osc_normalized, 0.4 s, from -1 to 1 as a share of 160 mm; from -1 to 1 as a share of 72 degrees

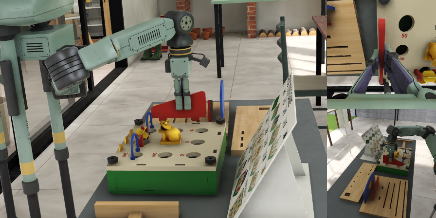R 614 -81 145, 0 0 -100, 0 -100 0, 7. Base. Camera 876 -1640 611, -20 94 -29, 98 18 -7

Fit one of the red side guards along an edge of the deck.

[0.000, -0.001, -0.052, 0.000, 0.000, 0.000, 1.00, 0.000, 0.000, 0.000]
